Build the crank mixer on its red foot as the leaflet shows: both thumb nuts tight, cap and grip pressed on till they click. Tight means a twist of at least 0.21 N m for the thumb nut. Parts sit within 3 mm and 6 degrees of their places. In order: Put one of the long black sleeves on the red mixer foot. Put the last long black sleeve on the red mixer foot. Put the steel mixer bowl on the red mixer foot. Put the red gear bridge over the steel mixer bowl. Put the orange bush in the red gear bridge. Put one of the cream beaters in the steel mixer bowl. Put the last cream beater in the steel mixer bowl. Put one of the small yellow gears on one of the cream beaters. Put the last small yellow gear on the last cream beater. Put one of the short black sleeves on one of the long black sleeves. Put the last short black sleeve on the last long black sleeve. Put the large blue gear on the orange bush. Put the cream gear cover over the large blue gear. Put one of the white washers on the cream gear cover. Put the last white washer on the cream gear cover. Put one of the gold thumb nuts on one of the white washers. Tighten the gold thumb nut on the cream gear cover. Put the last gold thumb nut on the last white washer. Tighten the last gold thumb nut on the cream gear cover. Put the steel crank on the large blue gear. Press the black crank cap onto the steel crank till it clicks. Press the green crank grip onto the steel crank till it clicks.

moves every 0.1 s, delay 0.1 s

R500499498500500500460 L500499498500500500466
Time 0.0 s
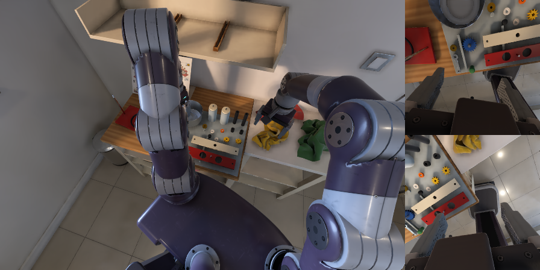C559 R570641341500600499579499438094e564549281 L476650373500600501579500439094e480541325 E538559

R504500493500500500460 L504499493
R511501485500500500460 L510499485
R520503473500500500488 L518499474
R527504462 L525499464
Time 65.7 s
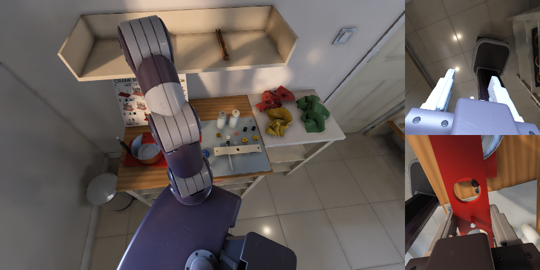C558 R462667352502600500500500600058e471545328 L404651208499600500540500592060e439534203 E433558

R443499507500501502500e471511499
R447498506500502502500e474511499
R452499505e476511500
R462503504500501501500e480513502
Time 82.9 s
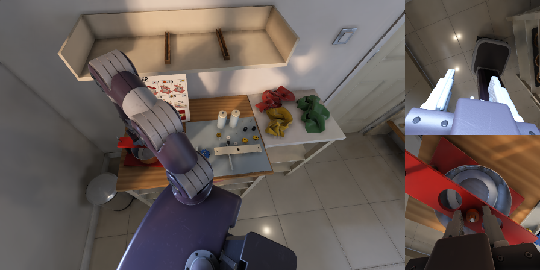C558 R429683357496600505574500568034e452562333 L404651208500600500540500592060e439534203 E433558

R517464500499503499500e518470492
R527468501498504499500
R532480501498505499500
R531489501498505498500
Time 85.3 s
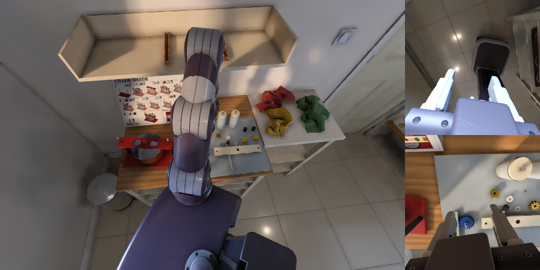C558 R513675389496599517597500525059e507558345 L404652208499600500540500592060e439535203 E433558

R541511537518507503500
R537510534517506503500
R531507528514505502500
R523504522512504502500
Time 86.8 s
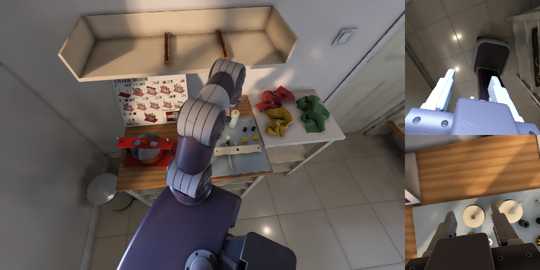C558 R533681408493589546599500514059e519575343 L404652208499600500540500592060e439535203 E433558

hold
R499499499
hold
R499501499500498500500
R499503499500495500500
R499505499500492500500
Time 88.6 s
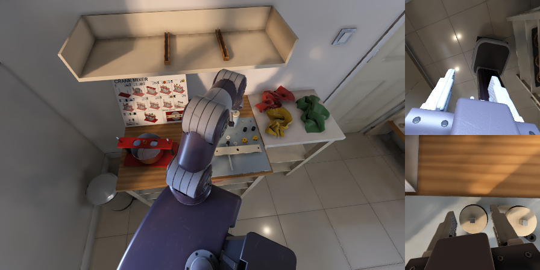C558 R533691408485589544595501530059e522584345 L404652208499600500540500592060e439535203 E433558

R500499499500500500460
R500499499500500500490
R499499499500500500490
R499499499500500500490
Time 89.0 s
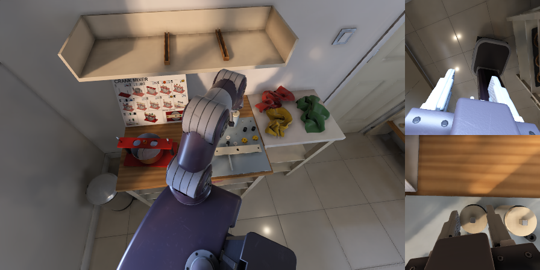C558 R533691408485589544595501530046e522584345 L404652208499600500540500592060e439535203 E433558

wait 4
R500487499
R500474499e499477498 Le501500500
R500458500e500484500 Le497498500
R499450499
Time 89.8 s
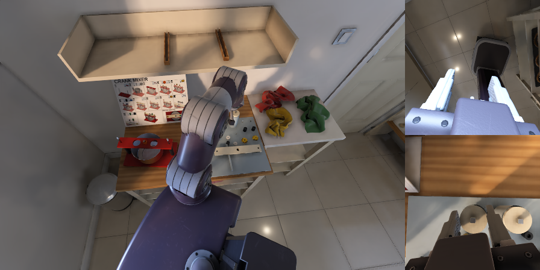C558 R533685407485589544595501530046e521577342 L403652207499600500540500592060e438535203 E433558

R499450498500500499500
R498456499
R497468499
R493479496
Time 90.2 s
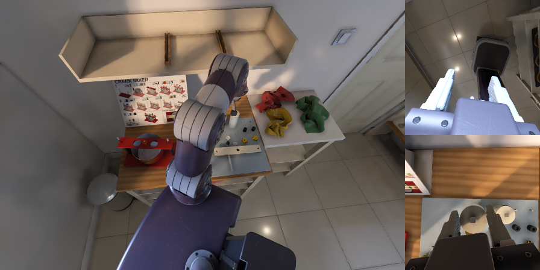C558 R533666408486589544595500530046e519565338 L404653208499600500540500592060e438535204 E433558

R480489489
R466495482
R458496478499497499500
R457494476498493499500
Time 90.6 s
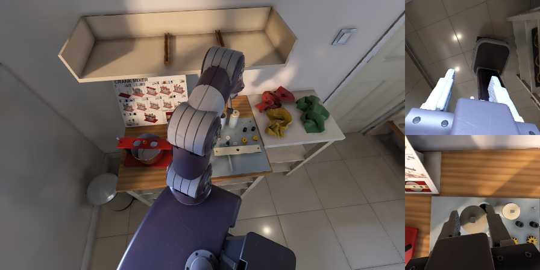C558 R522662402486589544595500531046e511559332 L403653208499600500540500592060e438535203 E433558

R462490479497489498500
R468487482496486497500
R473485484496484497500
R473485484496483497500
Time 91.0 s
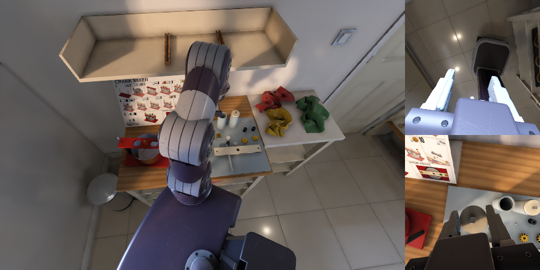C558 R507658394483591538589497546046e504552327 L404653208499600500540500592060e438535203 E433558

R473485484496482497500
R472485484496482497500
R472487484497482498500
R473490484497482498500
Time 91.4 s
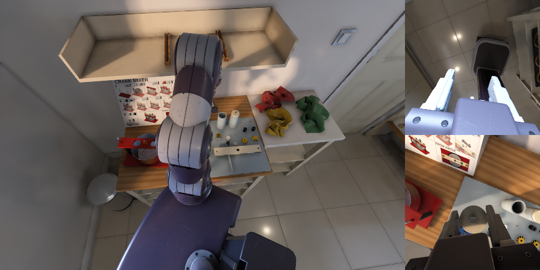C558 R496652388479594528574496567046e499547323 L404653208499600500540500592060e438535203 E433558

R473492484497481499500
R473494484497481499500
R473497484497482500500
R473499484497482501500
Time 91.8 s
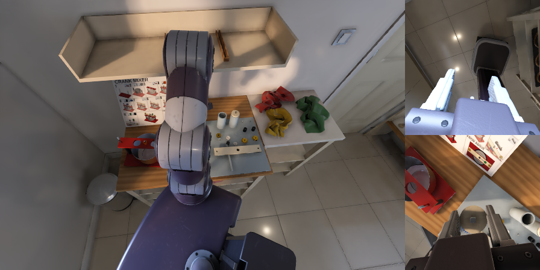C558 R484649381475595518553498585046e495546321 L404653208499600500540500592060e438535203 E433558

R473499483498481501500
R473499484498482501500
R473499484498482502500
R474499484498482502500
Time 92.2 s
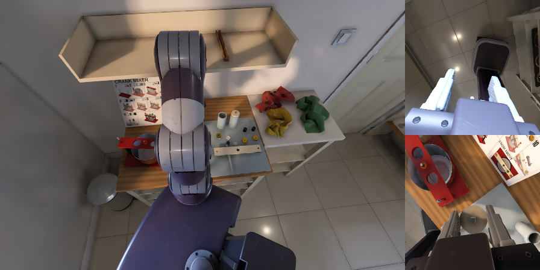C558 R473649375471595508529501596046e492546321 L404653208499600500540500592060e438535203 E433558

R473498484499482503500
R473498484499482503500
R473498484499482504500
R473499484499482504500
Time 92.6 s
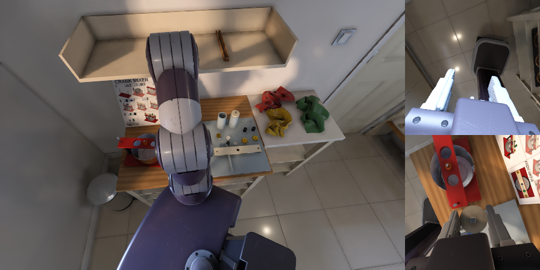C558 R461649368467594498503504600046e488546321 L404653208499600500540500592060e438535203 E433558

R473499484499482505500
R473499484499482505500
R474498484499482506500
R475498485500483506500
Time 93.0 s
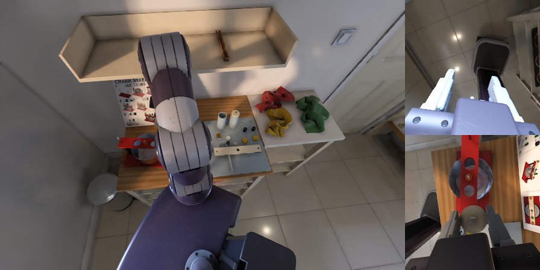C558 R450649361463592487477504597046e484548322 L404653208499600500540500592060e438535203 E433558

R477499487500485506500
R480502488500487505500
R486511491500491504500
R491519494500494503500
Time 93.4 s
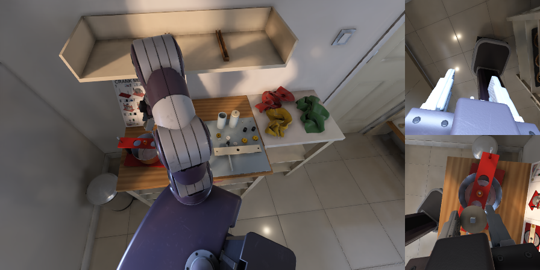C558 R440650356460589479457502590046e481550324 L404653208499600500540500592060e439535204 E433558

R496519497
R499514499
R501507499
R501501499
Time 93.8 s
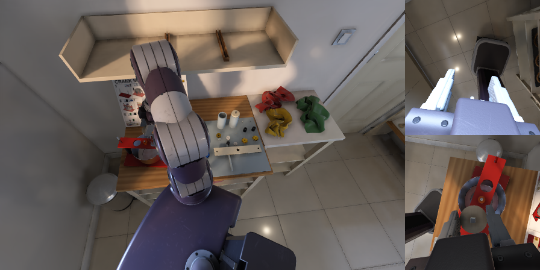C558 R439658355459588477453501588046e479554326 L404653208499600500540500592060e439535203 E433558

hold
hold
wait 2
R501499500
hold
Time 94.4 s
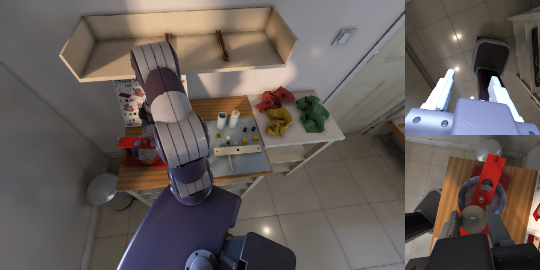C558 R439658355459588477453501588046e479554327 L404653208499600500540500592060e439535203 E433558

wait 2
R501500499
R501502499
R501504499
R500505499
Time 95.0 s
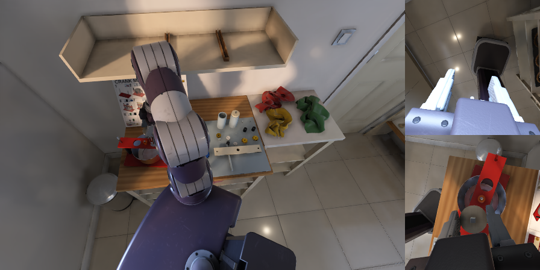C558 R439659355459588477453501588046e479555327 L404653208499600500540500592060e439535203 E433558

R500504499
R500503500
R501502500
hold
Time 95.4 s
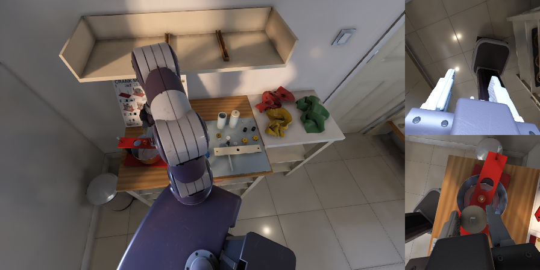C558 R439661355459588477453501588046e478556328 L404653208499600500540500592060e439535203 E433558

hold
hold
R500507499e500508500 Le508505499
R500515499
R501520499
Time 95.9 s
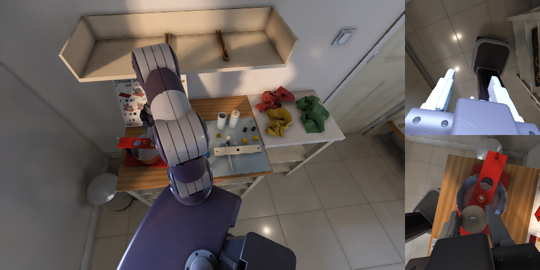C558 R439662355459588477453501588046e478557329 L404651208499600500540500592060e441535203 E433558

R501523499
R501525499
R501524499
R500524499
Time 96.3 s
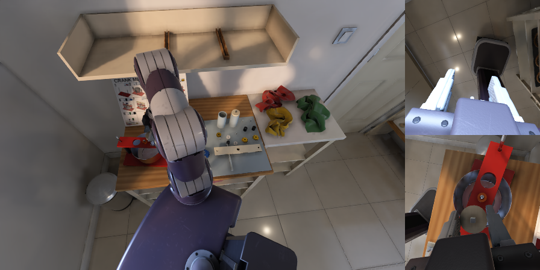C558 R439672355459588477453501588046e476564333 L404651208499600500540500592060e441535203 E433558

R501524499
R501521499
R501518499
R500512499
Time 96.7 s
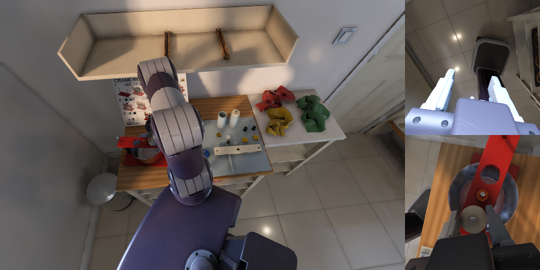C558 R439682355459588477453501588046e475571337 L404651208499600500540500592060e441535203 E433558

R500506499
hold
hold
hold
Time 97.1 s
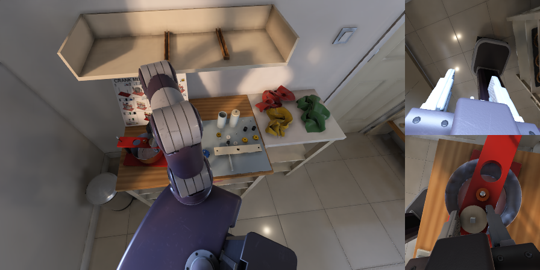C558 R439685355459588477453501588046e475572338 L404651208499600500540500592060e441535203 E433558

R501500500500499500514
hold
hold
R500499499
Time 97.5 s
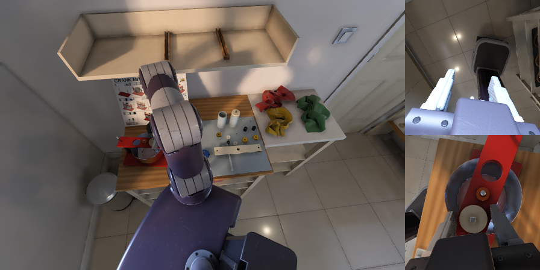C558 R439685355459588477453501588060e475573338 L404651208499600500540500592060e441535203 E433558

R500497499
R501489499500501500500
R503481500500502499500
R509481500500504498500
R516486501499507497500
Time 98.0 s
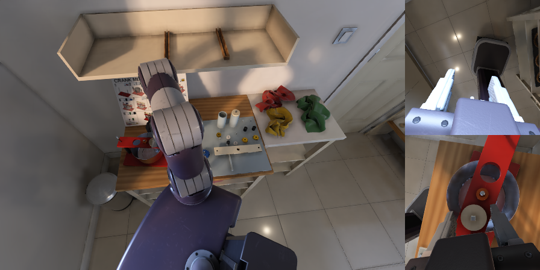C558 R440680355460589478455501589060e476567335 L404651208500600500540500592060e441535203 E433558

R524493502499511496500
R531498503500514494500
R534501503500516494500
R535501503500516494500
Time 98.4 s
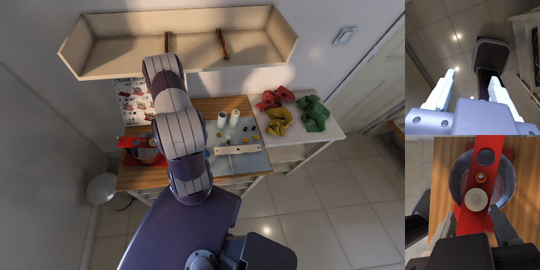C558 R451677356462591485471504596060e482563333 L404651208500600500540500592060e440535203 E433558

R535501503500516494500
R535501504500517494500
R535501506500517495500
R535501508500517496500
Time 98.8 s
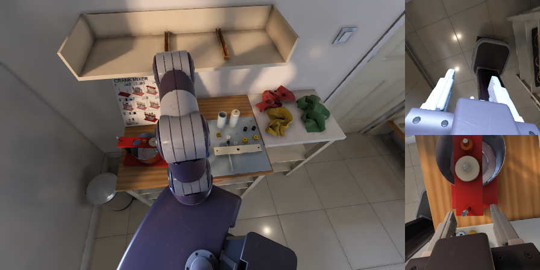C558 R465678358466594494496505600060e490561332 L404651208500600500540500592060e440535203 E433558

R535501509501517496500
R534501511501517496500
R535501514501517496500
R535501515501517496500
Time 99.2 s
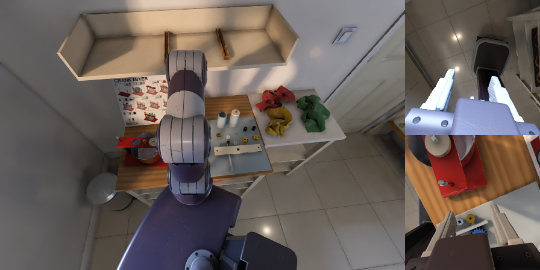C558 R480678363470595502521504598060e497560332 L404651208499600500540500592060e440535203 E433558

R535501516502517497500
R535501517502517498500
R535500517502518498500
R535500516502518498500
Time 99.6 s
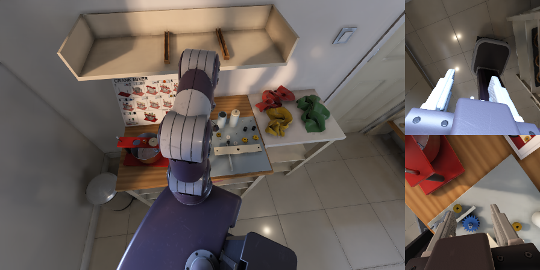C558 R495679370475596511544501590060e504561333 L404651208499600500540500592060e440535203 E433558

R535500516503517499500
R535500517503517499500
R535501519503518499500
R535500520503518500500
